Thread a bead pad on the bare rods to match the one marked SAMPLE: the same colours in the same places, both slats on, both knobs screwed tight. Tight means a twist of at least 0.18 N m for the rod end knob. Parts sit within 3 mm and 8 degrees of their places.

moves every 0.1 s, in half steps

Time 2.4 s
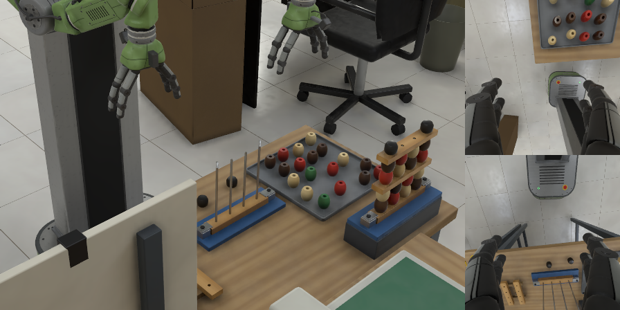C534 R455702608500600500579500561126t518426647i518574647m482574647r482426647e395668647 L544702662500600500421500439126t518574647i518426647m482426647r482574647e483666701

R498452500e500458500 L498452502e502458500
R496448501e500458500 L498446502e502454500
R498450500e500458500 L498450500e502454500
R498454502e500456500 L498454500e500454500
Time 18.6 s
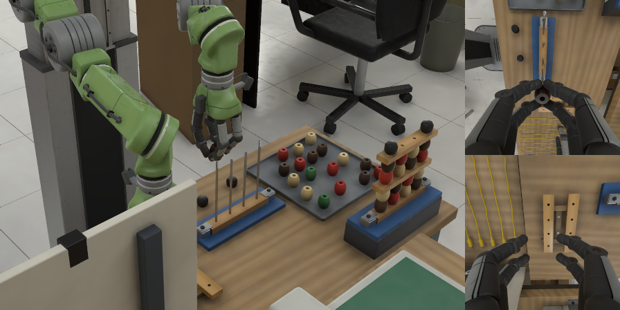C534 R471720500500600500573499568046t518469646i518531647m482531647r482469647e428648564 L496698551500600500568500427001t519508646i518492646m482492646r482508646e484655625

Lr500500499
Li500500499
Li500499500r500501500
Lt500499500i500501500m500501500r500499500
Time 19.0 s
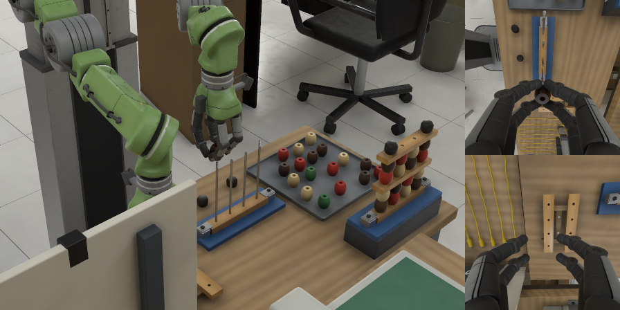C534 R471720500500600500573499568046t518469646i518531647m482531647r482469647e428648564 L496698551500600500568500427002t519509646i518491646m482491646r482509646e484655625

Lt500498499i500503499m500503499r500497499
hold
L501498504i500502499
Li500501500m500501500r500499500e502474502
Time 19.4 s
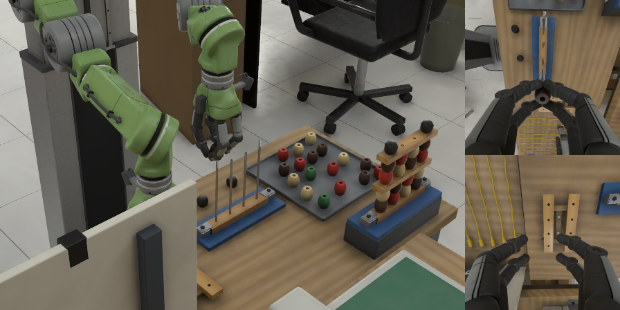C534 R471720500500600500573499568046t518469646i518531647m482531647r482469647e428648564 L496698552500600500568500427000t519508646i518492646m482492646r482508646e484656626

L501498504
hold
Le502480500
Re502502498 Lt500500501r500499500e500482502
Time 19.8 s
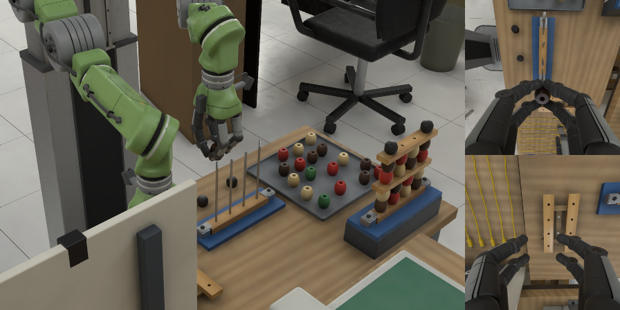C534 R471720500500600501573499568046t518469646i518531647m482531647r482469647e428648564 L496698552500600500568500427000t519508646i518492646m482492646r482508646e484654626

Li500501500m500500499
hold
L501500504i500500499
L501504506m500500501r500500499
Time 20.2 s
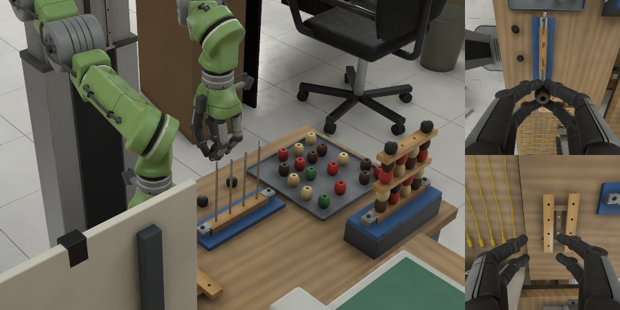C534 R471720500500600500573499568046t518469646i518531647m482531647r482469647e428648564 L496698552500600500568500427000t519508647i518492646m482492646r482508646e484653626

L501508506
L499512504i500500501r500501500
L498520502t500501500
L498528502
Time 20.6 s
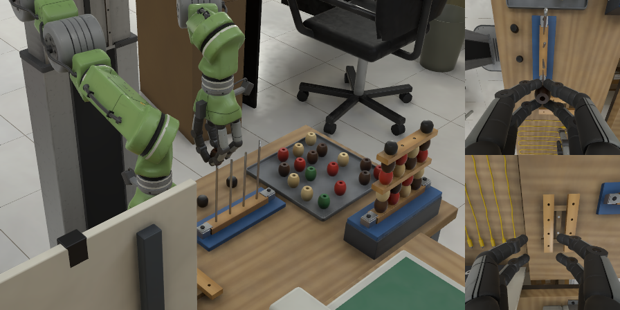C534 R471720500500600500573499568046t518469646i518531647m482531647r482469647e428648564 L496702552500600500568500427001t519509647i518491647m482492647r482509646e484654627

L501542504
L501560504
L501574504
L500578502
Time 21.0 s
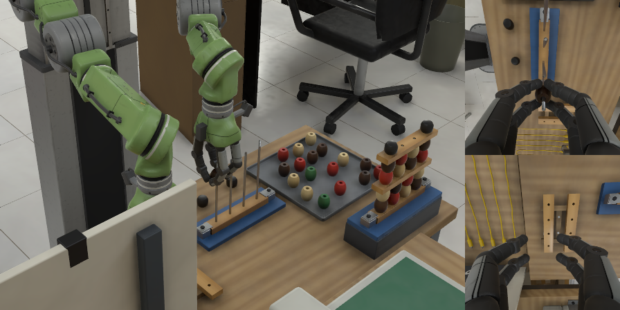C534 R471720500500600500573499568046t518469646i518531647m482531647r482469647e428648564 L496716552500600500568500427002t519509647i518492647m482492647r482509646e484659628

L498568502
L499550504
L501528504
L500510502
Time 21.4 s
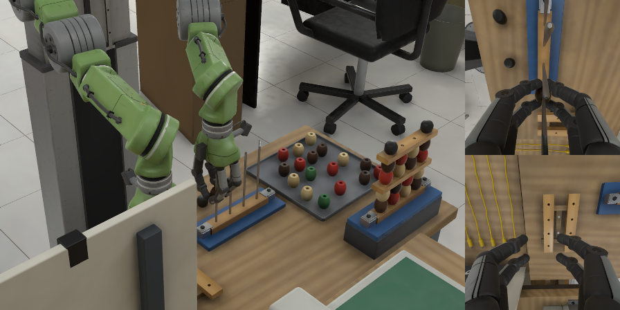C534 R471720500500600500573499568046t518469646i518531647m482531647r482469647e428648564 L496725552500600500568500427002t519509647i518492647m482492647r482509646e483662629

hold
hold
Lm500499499
Lt500502500i500497500m500497500r500502501
